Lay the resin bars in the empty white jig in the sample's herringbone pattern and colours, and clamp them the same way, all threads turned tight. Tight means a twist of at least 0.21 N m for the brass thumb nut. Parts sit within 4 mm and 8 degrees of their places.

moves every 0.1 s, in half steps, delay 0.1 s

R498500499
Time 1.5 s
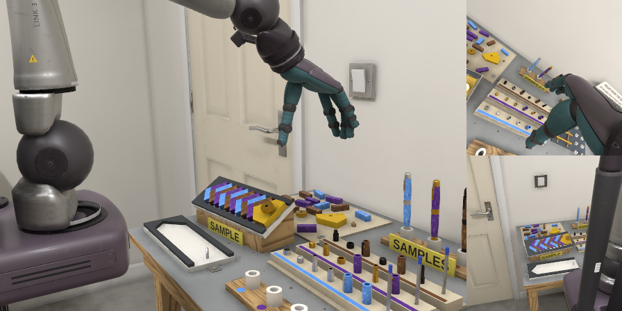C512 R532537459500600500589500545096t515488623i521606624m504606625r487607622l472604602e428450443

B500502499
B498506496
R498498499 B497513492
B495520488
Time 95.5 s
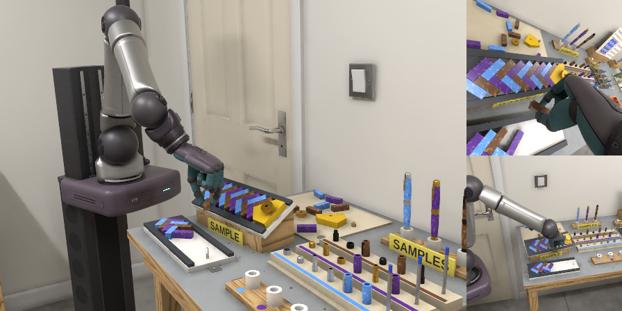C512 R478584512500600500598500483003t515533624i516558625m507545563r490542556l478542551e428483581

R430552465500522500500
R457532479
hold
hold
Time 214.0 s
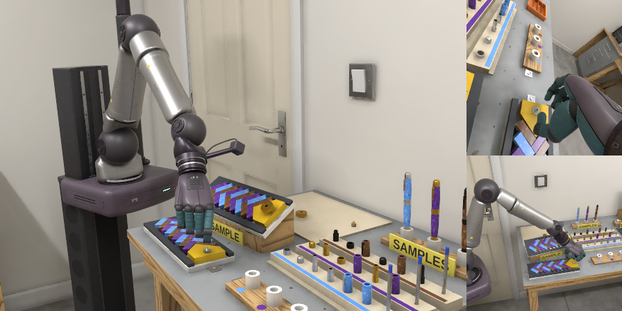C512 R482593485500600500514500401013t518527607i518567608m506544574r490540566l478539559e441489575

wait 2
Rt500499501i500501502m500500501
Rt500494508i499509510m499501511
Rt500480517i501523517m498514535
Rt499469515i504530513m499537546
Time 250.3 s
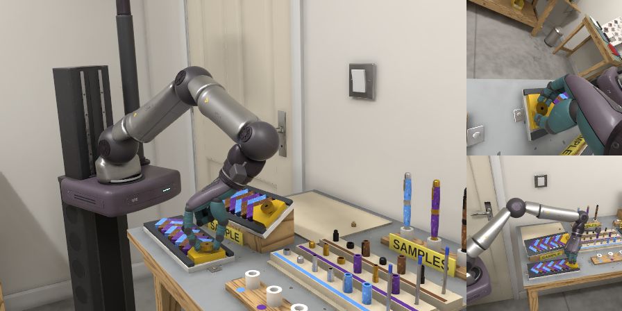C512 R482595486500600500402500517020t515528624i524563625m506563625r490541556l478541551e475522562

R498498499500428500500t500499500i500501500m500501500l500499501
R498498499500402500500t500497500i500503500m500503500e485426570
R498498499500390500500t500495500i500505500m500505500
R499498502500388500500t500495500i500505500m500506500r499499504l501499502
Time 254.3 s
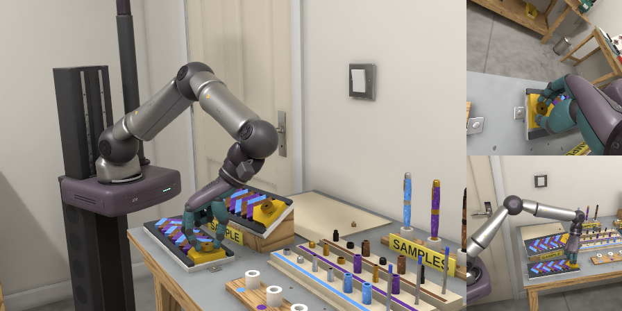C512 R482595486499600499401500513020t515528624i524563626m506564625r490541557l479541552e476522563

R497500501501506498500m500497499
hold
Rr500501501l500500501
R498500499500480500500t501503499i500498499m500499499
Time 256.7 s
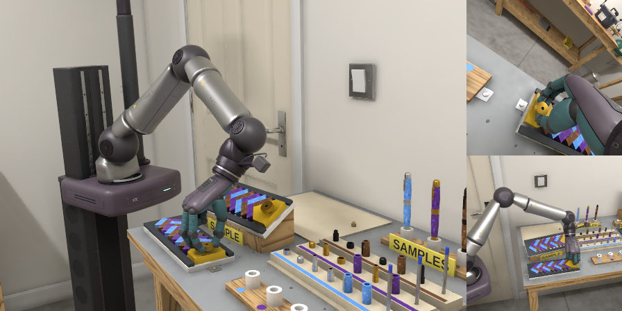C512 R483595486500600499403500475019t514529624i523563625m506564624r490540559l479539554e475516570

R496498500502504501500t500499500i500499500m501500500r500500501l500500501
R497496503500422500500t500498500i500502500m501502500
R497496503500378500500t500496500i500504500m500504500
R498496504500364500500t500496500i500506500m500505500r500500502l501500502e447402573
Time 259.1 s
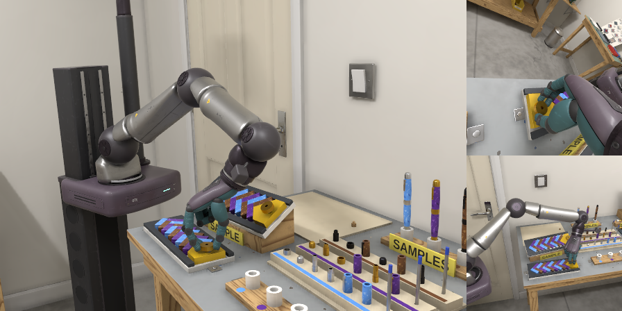C512 R483595486499600500401499517020t515529624i524565626m506564624r490541557l478541551e476523563

R496498498501456498500t501504499i500498500m500499500
R496498498498412499500t500499500i500502500m500501500r500499501l500499501
R496496498498376499500t500497500i500504500m500503500
R497496501500362500500t500496500i500506500m500505500
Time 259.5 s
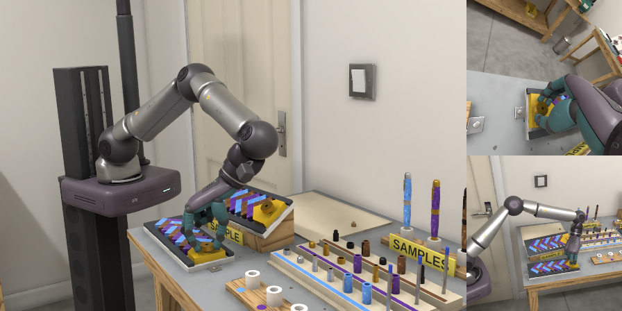C512 R482595485500600500401500486023t515527625i524565626m506565625r490541557l478541552e475514572

R498496504500360500500
R498498504499358502500t500502500i500494500m501496501r500500509l501498508e421406546
R498500504498358499500t501513498i499493499m501495499r500500508l501499507
R499500502498366499500t502527492i498487496m500489496r500501503l501500503
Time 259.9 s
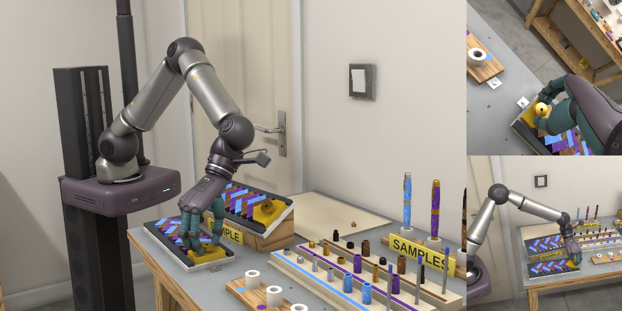C512 R482595485500600501443501418026t515525625i524566626m506566625r490540563l479539557e463498581

R497500501498406499500t504538484i498484494m499485493r500500497l501500498
R498498499498458499500t502529488i499487495m499488495r500500497l501500497
R496498498498528499500t501526490i499488496m500490496r500500497
R497496497500586500500t501525490i498489496r500500497l500500498
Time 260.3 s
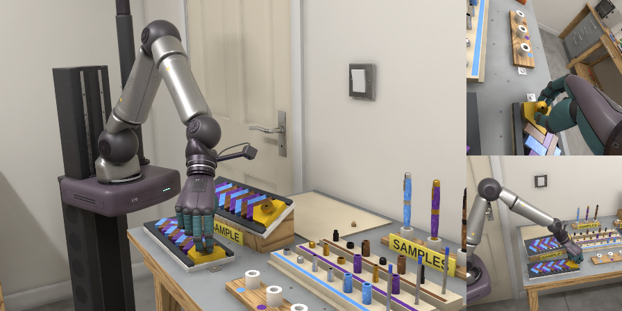C512 R482595486500600500489500401019t517530624i524564625m506564624r490540562l479539556e455493580

R497498497500624500500t501523491i498490496m500491496l500500498
R496498498497640501500t501521493i498492498m500492497r500501497l500500498
R496498500497644501500t502520493m500493497l500501498e583594455
R496498500499644502500i499493498l500501498
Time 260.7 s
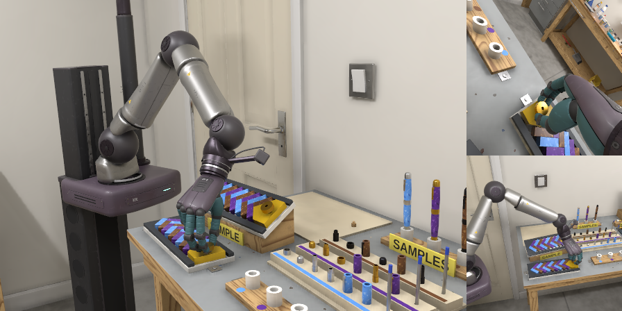C512 R483595486500600500429500430020t515529624i524564625m506564624r490541558l479539553e471505579

R496500500500644500500t502519494r499501498
R496500500502628501500t502514496i499495498m499494498r500501499
R496498500502552501500t501505499i499498500m500498500r500500501
R496498500502462501500t500499500i500501500m500501500l500500501
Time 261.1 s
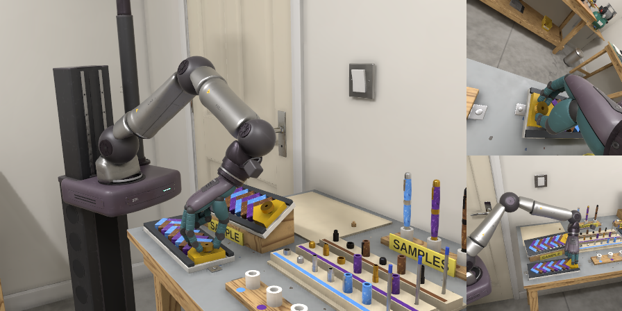C512 R483595485500600499400500500020t514529624i524564625m506565624r490542557l479540552e476520566

R497496503500396500500t501497500i500503500m501503500
R497498503500368500500t500497500i500505500m500505500
R498498504500362500500m500503500
R499498502500360500500t500501500i500497500m500496500r500499508l501499507
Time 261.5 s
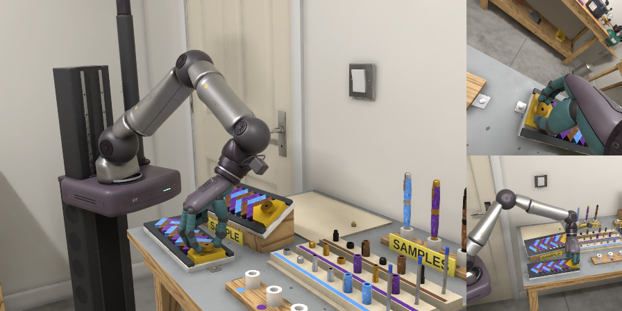C512 R482595485500600500415500448029t515525624i523568625m507569625r490541558l478540553e471506579

R499500502500358500500t500501500i500497500m500496500
R499500502498366499500i500497500m500496500
R497498501498404499500t500504499i500500501m500499500
R497496501496458498500t502518495i499493498m499493497r500500498l500500499
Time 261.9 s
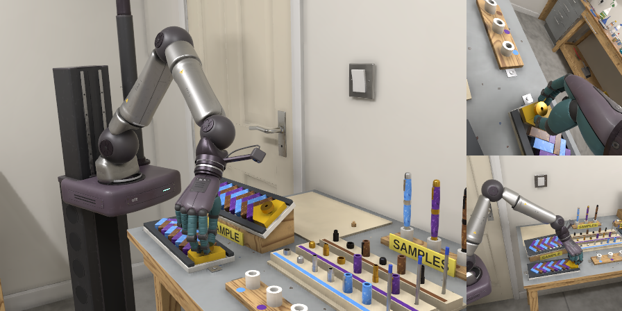C512 R482595486500600501479501402025t515525624i523565625m507565625r490540566l479539559e455493580

R500498500498530499500t503533488i498485495m499486494r500500497l500500497e524514506
R498498499500588500500t504539482i498481492m499483492
R499498497500624500500t505536484i498482493m499485493r500500497l501500497
R498498499498638499500t505535485i497483494r500500497
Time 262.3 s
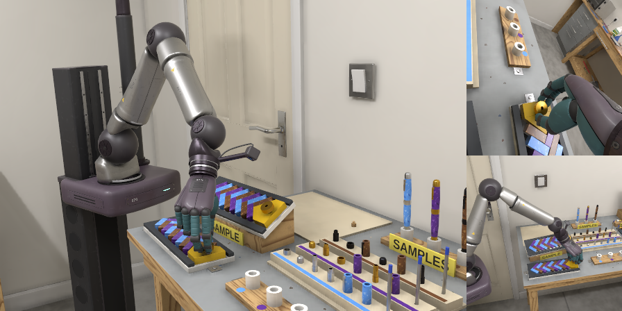C512 R482595486500600501462501407018t514530623i524563624m506563624r490540563l479539557e463498581

R498498499497642501500t506531487i497486495m500486494r500500497l501501498
R496498498500644500500t505528489i497488496m501488495r500500497l500500498
R496498498500644500500t505524492i498490497m501490497l500500498
R498498499502636501500t505521493i498491497m500492497r500501497l500500498
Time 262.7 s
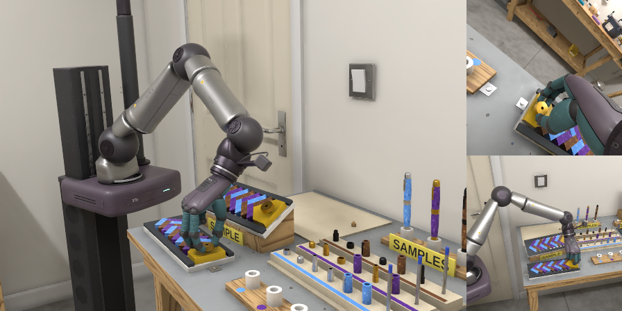C512 R483595486500600499406500465019t513529624i524563625m506564624r491540559l479540554e476514573

R497498501502596501500t505518495i498492498m499492497l500501498
Rt505516495i498494498m499493497
Rt506515496r499501499l500501499
R497500501500506500500i499493498
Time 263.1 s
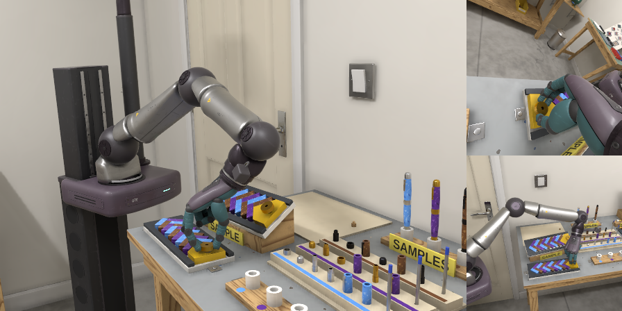C512 R483595486500600500401500516020t513529624i523564625m506564625r491541557l479541552e477523563

R496500500t506517495i499492498m500492497r499501499l500501499
Rt506519494i499491497m500491496r500502499
Rt506520494
R496498500500482500500t503510498i499495499m500495499r500501500
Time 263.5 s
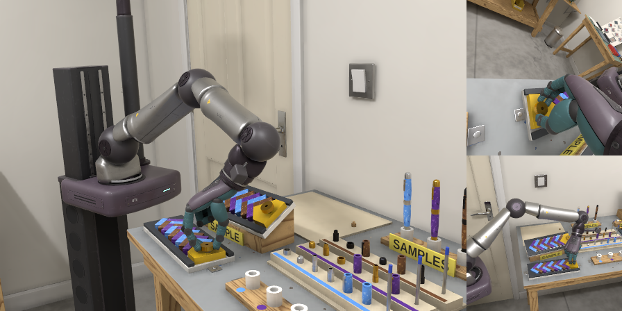C512 R482595486500600500401500517020t513529624i524564625m506564624r490543556l478542551e477523563

R498498499500450500500t501500500i500501500m500500501r500499500
R497498501500418500500t500498500i500503500m500502500
R497498501500402500500t500497500i500505500m500505500r500499500
R497498501500396500500t499497499
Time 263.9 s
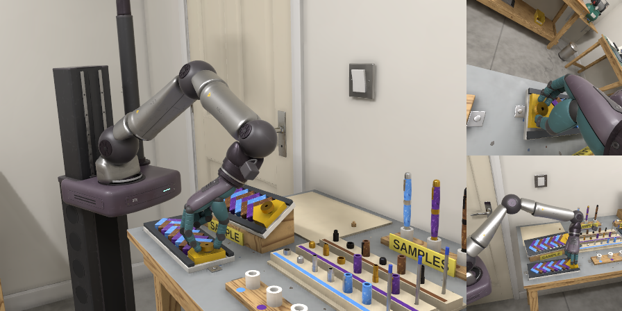C512 R482595485500600500402500479026t513526624i524567625m506566625r490542556l478542551e476515572

R499498502500394500500t500498500
R499498502500394500500t502501500i500497500m501496500r500498510l501497509e449424548
R499498502500394500500t502500500
R499500502498412499500t501500500i500496500m500496500
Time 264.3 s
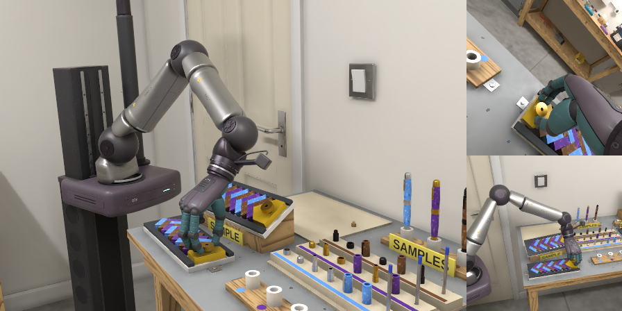C512 R482595486500600501433501426026t515524624i524566625m507565625r490540564l479539558e468502581

R499500502498446499500i500501500m500501500
R499500502498502499500t501513498i499496499m499496498r500501500l500501500
R500500500500564500500t503528491i498488496m499488495r500500497l500500498
R498500499500610500500t505540482i497481493m499481491
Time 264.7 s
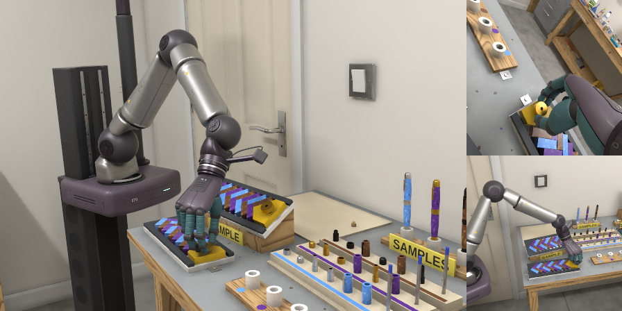C512 R482595486500600500441500419020t514528624i523564624m506563624r490540565l479539559e467501582

R498498499500634500500r500500497l501500497
R498498499500640500500t509537484r500500497
R498498499500642500500t512532487i498485495m500484494r500500497l501501497
R497498501502618501500t513528489i498488496m500487495r500500497
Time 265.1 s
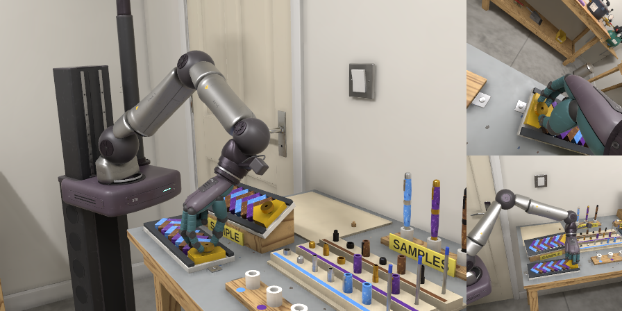C512 R482595486500600499401500485017t507530623i524562624m506563624r490540561l479539555e477517571

R497498501502574501500t515523493i498491498m500489496r500500497l500500498
Rt515517495i498493498m499491496r500501497l500500498
Rt516513497i498495498m499493497
Rt510510498i499497499m499494498l500501498
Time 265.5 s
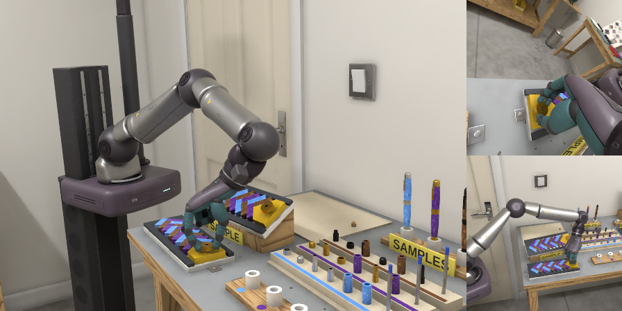C512 R482595486500600500401500516020t513528624i524563625m506564625r491541558l479540553e477524563

Rt508509498i499498499r499501499
R497500501500494500500t506509498m500495498
R499498502500456500500t498503499i500499500m500498499r500500501l500500501
R499498502500412500500t495499500i500501500m500501500r501499501l500499501e494434569
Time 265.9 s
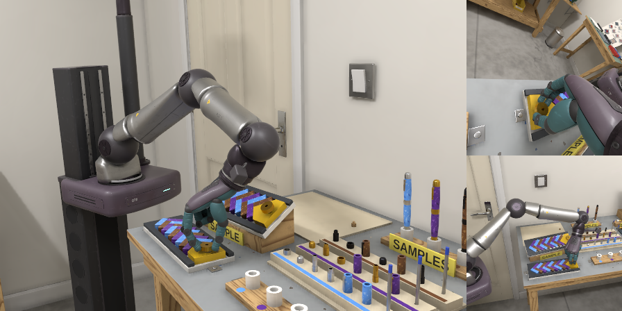C512 R482595485500600500400500510020t518528624i523563624m506564625r490541557l479541552e477522565

R499496502500378500500t495497500i500504500m500504500
R499498502500364500500t496495500i500505500m500505500
R499498502500358500500m500504500
R501500503498366499500i500501500
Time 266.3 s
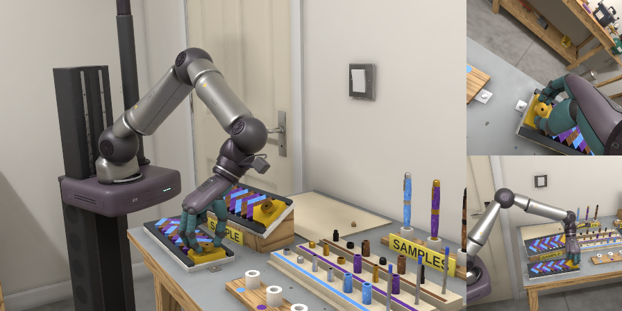C512 R482595485500600501420501440030t514523624i524568625m506569625r491540558l478540552e472506579

R500500504498404499500i500501500m500501500r499500503l500500502
R500498504498448499500t501500500i500502500m500501500r499500504l500501504
Ri500502501r500499504l500499505
R500498500t501505500i500498501m500496500r500500506l501499505
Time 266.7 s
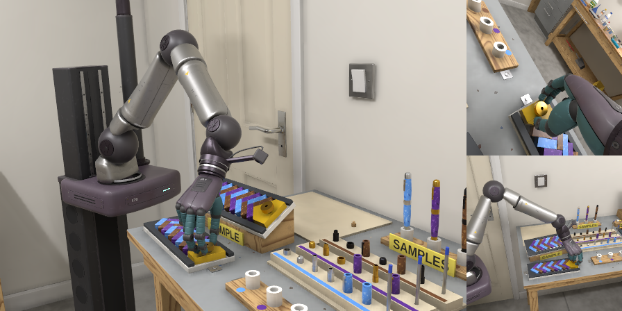C512 R483595486500600500452500412033t515522624i524570625m506570625r490540562l478540556e464498582

hold
Rt500505500i500495500m500496500
Rt500504500i500494500m500496500
Rt500501500i500494500m500496500
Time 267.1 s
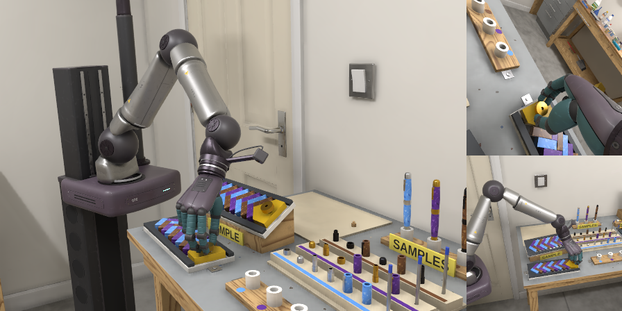C512 R483595486500600500452500412023t515527624i524565626m506566625r490540566l479539559e464498582

Ri500499500m501500500
Rt501512497i499495498m500495498r500500498l500500499
Rt502524492i498489496m500490496r500500497l500500497
R497500501500504500500t503531488i498485495m499486494
R498500499500528500500i498486495r500500497l501501497
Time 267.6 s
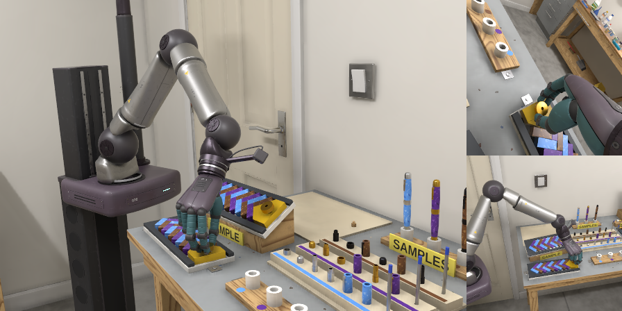C512 R483595486500600500452500412019t515529624i524563625m506564625r490540564l479539557e464499582

R496498498500554500500i498484494m499485493r500500497
R496498498500574500500r500500497l501501498
R496498500500582500500t507530488i497486495r500500497l500500498
R496498500500584500500
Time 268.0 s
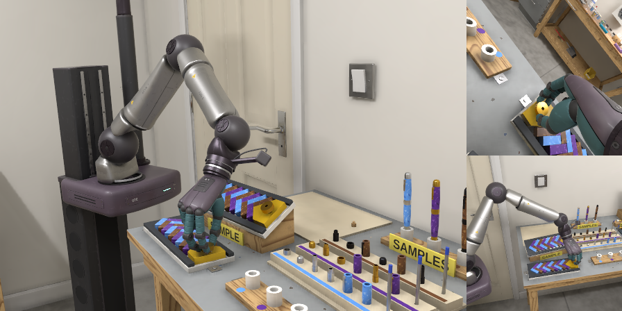C512 R483595485500600500428500431018t510529624i525561625m506564625r490540560l479540555e471505580

R495498502500586500500t512530488r500501497l500500498
R495498502502586501500
R495500502502586501500
R496500500502584501500t513530488r499501499l500501499
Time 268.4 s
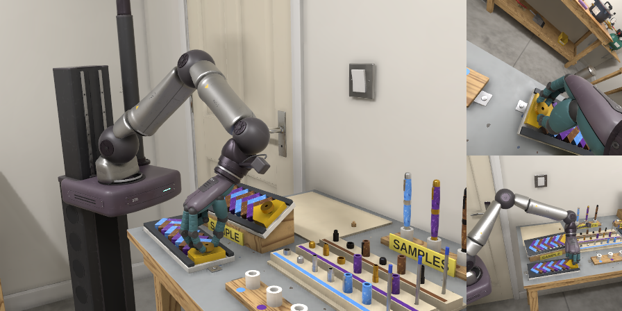C512 R483595485500600499403500474018t510530623i525561625m505564625r491541557l479540552e477516572

R497500503500580500500
R497498503500558500500
Rt516530488i496486495r500501499l500501499
hold
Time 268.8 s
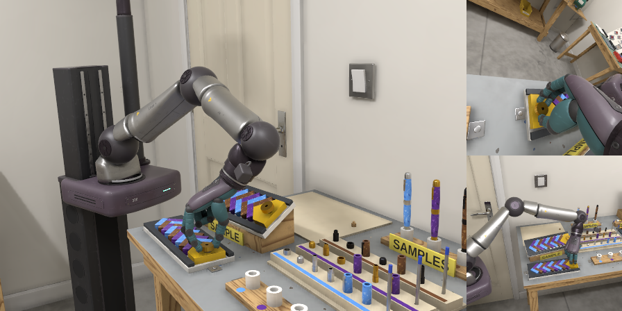C512 R482595486499600500401499515017t508531623i525562625m505562624r490542557l478541552e477524564

R497498497501502498500t517530488i496483494m500488495r500501499
hold
hold
R497498497500454500500t510516496i499491497m500494498
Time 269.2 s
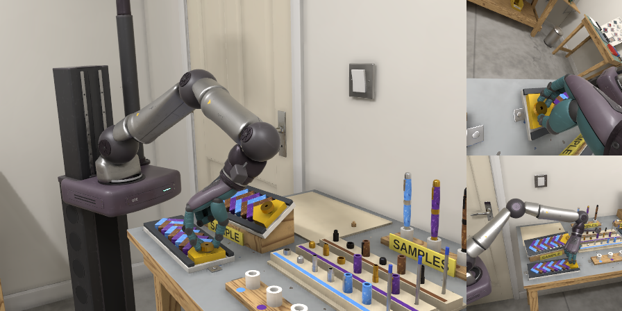C512 R482595486500600500402500517017t509530623i523563626m505562624r490543556l478542551e477524563

R497498497500408500500t499500500i500499500m500499500
R497498497498372499500t500498500i500502500m500502500e480404592
R499498497498360499500t499497500i500504500m500504500
R500500500500356500500t501495500i500507500m500507500r500499502l500499501
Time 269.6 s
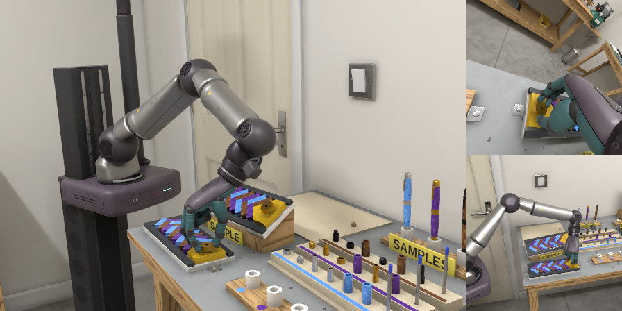C512 R482595485500600500405500468023t510526624i524565626m505564625r490543556l478542551e474511576

R500500504500364500500t503496500m501508500r500497503l501497503
R500498504500402500500t505497500i500503500m501504501r500498506l501498505
R502498505498446499500t504500500r500499504
Rr500500503l500500502
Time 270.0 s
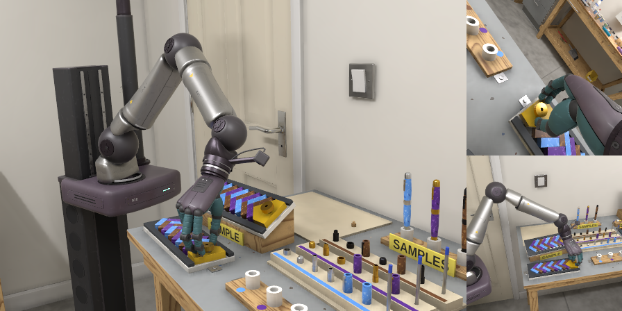C512 R482595486500600501448501414034t514522624i524571626m506571625r490540561l479539555e465499582

Rt501505500i500493499m500495500r500500505l500500504
Rm500495500
Rt500504500i500494500m500495500
Rt500503500i500496500m500495500
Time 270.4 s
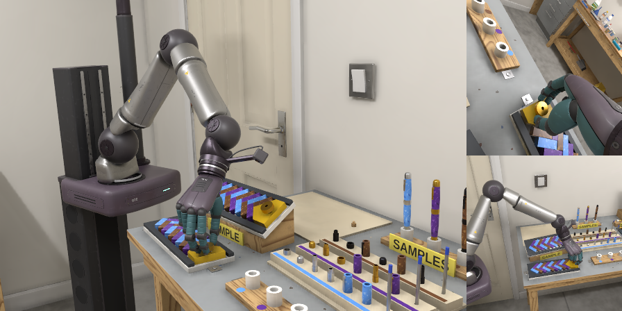C512 R483595486500600500452500412025t515526624i524565625m506567626r490540566l478539559e465498583

Rt500503500i500501500m500499500
Rt500505499i499497499m500497498
Rt501516495i498491497m500491496r500500497l501500498
Rt503526490i498485495m499486494
R498498499500504500500t503528489i498484495m499485494r500500497l501500497
R496498498500528500500m499484493r500500497
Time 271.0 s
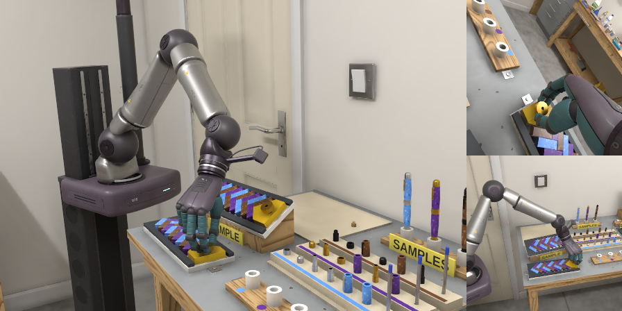C512 R483595486500600500452500412019t516530624i524564625m506565625r490540564l479539557e465499583

R496498498500554500500t501520493i498488496m500488495r500500497l501500498
R496498500500574500500t501519494i498490497m500490496r500500497l500500498
R497498501500582500500t503522493i498490497m500489496r500500497l500500498
R496498500502584501500t506524492i498489496m500488495l500500498
